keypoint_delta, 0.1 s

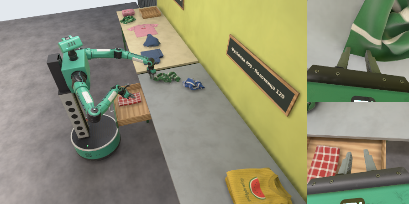R -275 1363 1580, 61 72 33, 47 1 -88, 29. L -105 1475 2016, 0 100 0, 64 0 -77, 37. Base. Camera 2297, -4 68 74, 100 6 0

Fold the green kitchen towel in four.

R500500500 L500503501
